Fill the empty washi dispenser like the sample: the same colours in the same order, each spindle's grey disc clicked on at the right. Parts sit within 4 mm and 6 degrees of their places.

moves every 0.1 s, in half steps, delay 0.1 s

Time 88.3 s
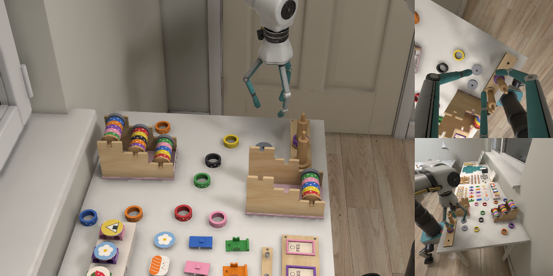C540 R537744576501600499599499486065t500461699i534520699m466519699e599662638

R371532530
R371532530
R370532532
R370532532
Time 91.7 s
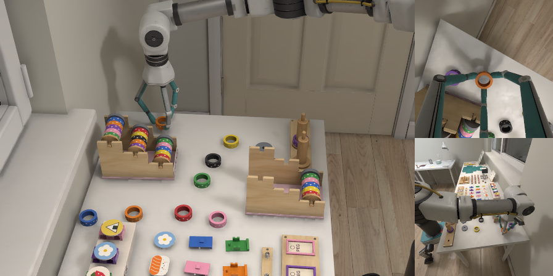C540 R465769594500600500599500486036t500476698i521513699m478513699e553679605

R621436469
R635448465
R639454463
R641454464
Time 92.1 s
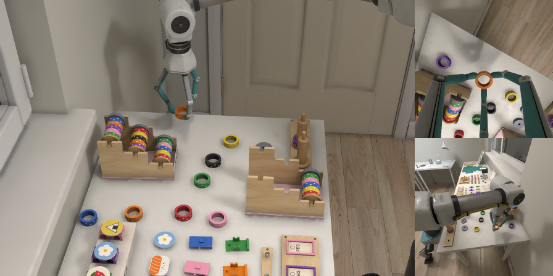C540 R482758590499600501599501486036t500476698i521513699m478513699e566673619

R641456464
R638454464
R639454463
R639454463
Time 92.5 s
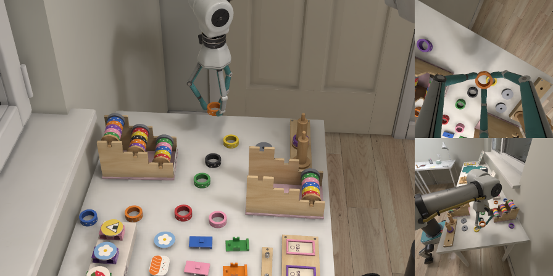C540 R504751585499600501599501486036t500476698i521513699m478513699e581668630

R639456463
R638456464
R638454464
R638454464
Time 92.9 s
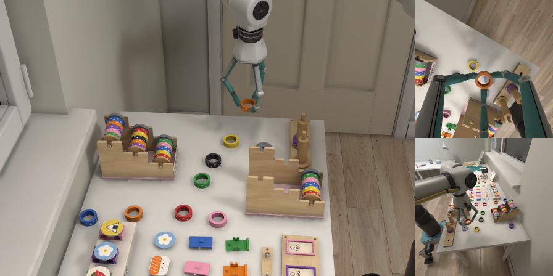C540 R526744579499600501599501486036t500476698i521513699m478513699e594664636

R638456464
R635468465
R627488466m525486491
R592522475
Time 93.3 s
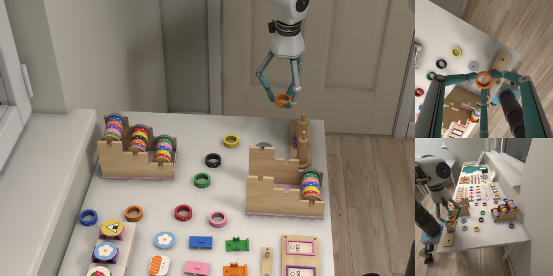C540 R548738573499600500599501486036t500476698i521513699m478513699e606659640

R552552484
R520560493
R507548498
R503528500
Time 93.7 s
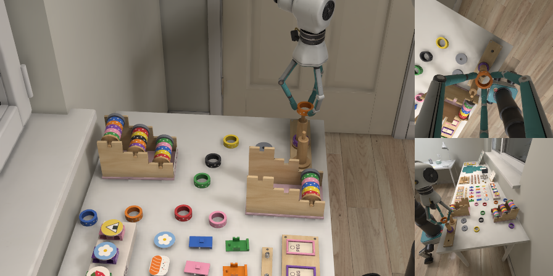C540 R560743570500600500599500486036t500476698i521512699m479513699e611657641

hold
R501502498
hold
hold
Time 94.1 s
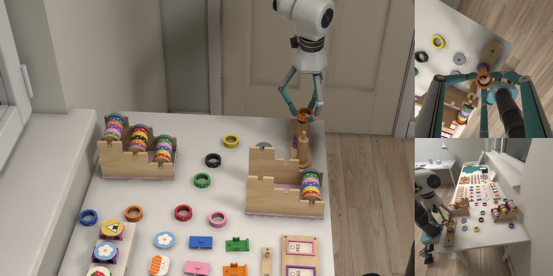C540 R560747570500600500599500486036t500476698i521512699m479513699e611658641

R498506499
R494518501
R494540501
R497558500
R501572498
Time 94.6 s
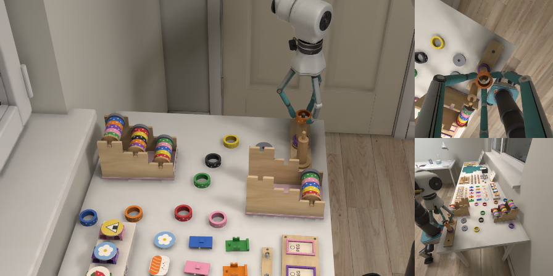C540 R559750571501600500599499486036t500476698i521512699m479513699e610658640

R501574498i475487491m524485491
R504562498
R501544498
hold
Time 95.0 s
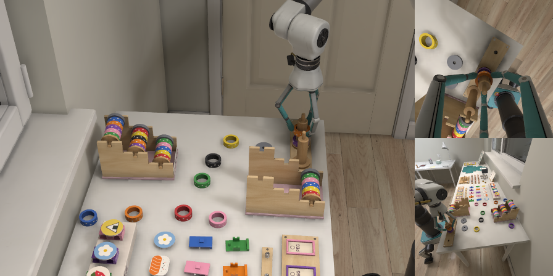C540 R559762571501600500599499486036t500476698i521513699m478513699e606661640

R501508498
hold
hold
hold
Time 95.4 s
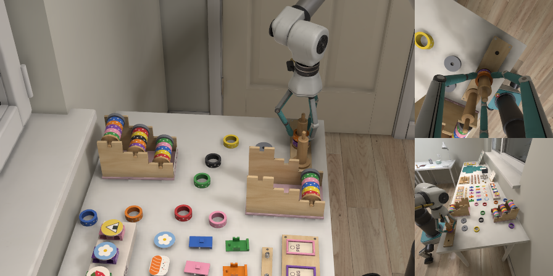C540 R559765571500600500599500486036t500476698i521513699m478513699e605662639

R502502497t500509498i487493496m513493496
R502504497t500499500i500500501m500500501
Ri501500500m499500500
R503502500t500499500i501501500m499501500
R503498500t500498500i501501499m499501499
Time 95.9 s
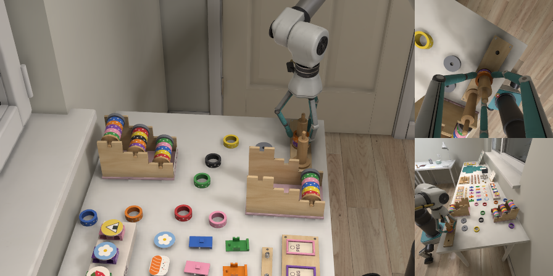C540 R559766571500600500599500486040t500474698i523514699m476514699e605662639

R503492500t500498500i502501500m498501500
R502472497t500491500i508504500m493504500
R500448497t500489501i510505501m491505501
R495412496t500490501
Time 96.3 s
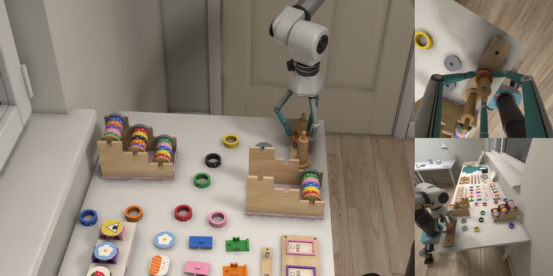C540 R559764571501600500599500486051t500468698i527516699m472516699e606662640

R484390495m496502500
R450396487i502501500m498501500
R414424477
R383470471e405530476
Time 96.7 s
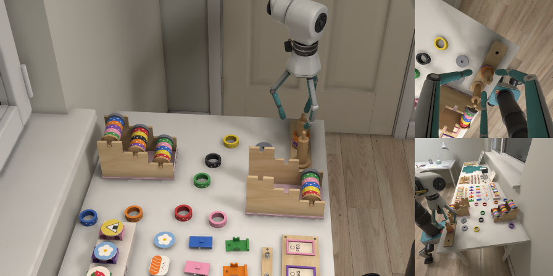C540 R555748570500600500599500486065t500461699i534520700m466520699e607659640

R369506468e393534466
R367532469e392534457
R369546470
R370554469
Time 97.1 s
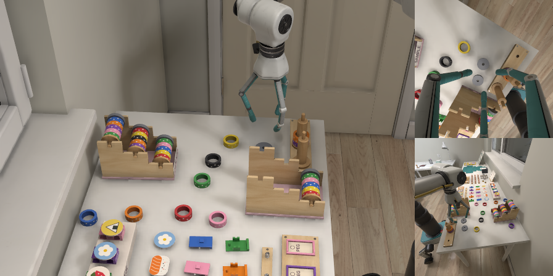C540 R534749565501600500599499486066t500461699i534520700m466520700e590665635

R370556469
R370558469
R376558471
R400564476
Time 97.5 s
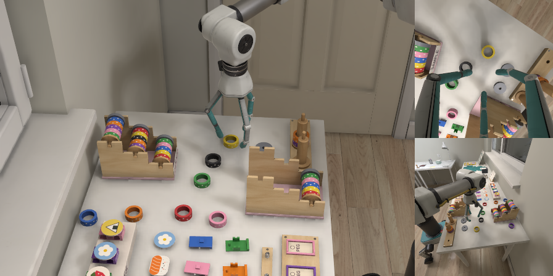C540 R512758561502600500599498486066t500461699i534520700m466520700e574672625

R428564483
R460558490
R484544495
R497526498
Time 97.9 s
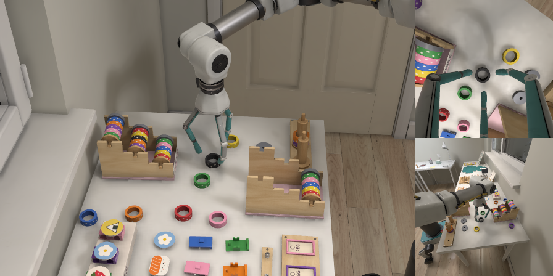C540 R500769558501600500599499486066t500461699i534520700m466520700e564678617

hold
hold
hold
hold
R503510500499498502500t500505500i495497500m505497500
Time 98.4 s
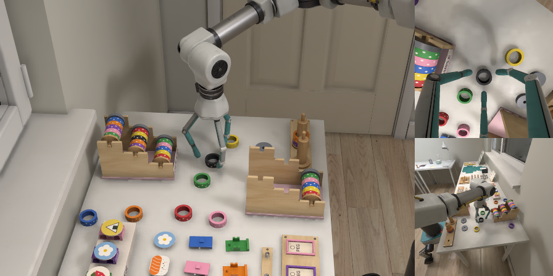C540 R499771558500600500599500486066t500461699i534520700m466520700e564679616

R503520500t500511500i490494500m510494500
R503522500t500512500i490494500m510494500
R503514500t500512500i489494500m510494500
Rt500503499i496497499m504497499
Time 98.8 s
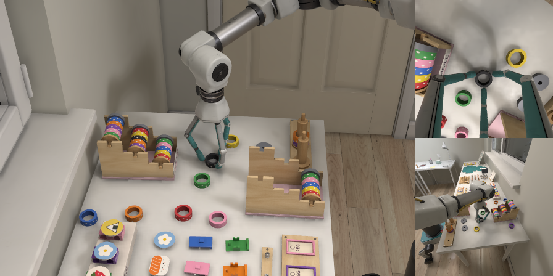C540 R500774558500600500599500487044t500472699i525514700m476514700e564680616

Rt500509497i488493496m512493496
Rt500516495i479487492m522487492
R501492498t500521494i474485491m526486491
R501472498m525486491
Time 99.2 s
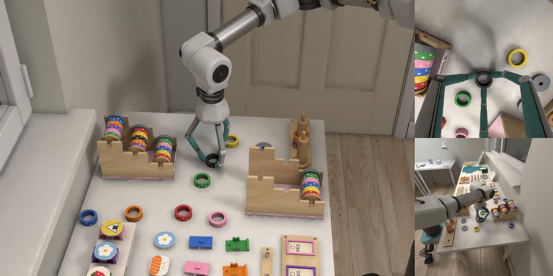C540 R500775558500600500599500487037t500475698i522513699m478512699e564680616

R507448498t500519494
R530422503i475485491
R560408511
R592410518e562452557
